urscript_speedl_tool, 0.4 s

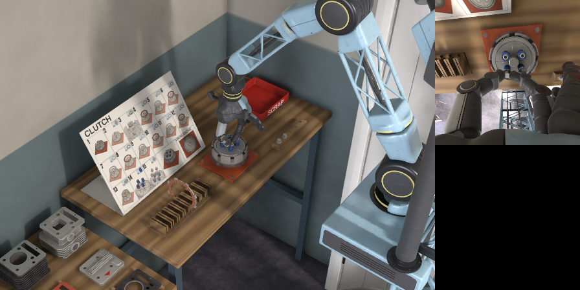R 57 1371 1649, 0 100 0, 70 0 71, 8, tips 0 -17 175, 30 113 166, 0 14 178, -30 113 166. Base. Camera 1486, 1 65 76, 100 -1 0

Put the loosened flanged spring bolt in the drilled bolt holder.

speedl(in_tool([0.001, 0.000, 0.000, 0.00, 0.01, -1.77]), a=5)
rq_move(255)
set_thumb([0.000, 0.006, -0.003])
set_index([0.000, -0.024, 0.015])
set_middle([0.000, -0.008, -0.002])
set_ring([0.000, -0.024, 0.015])
set_base([0.000, 0.000, 0.000])
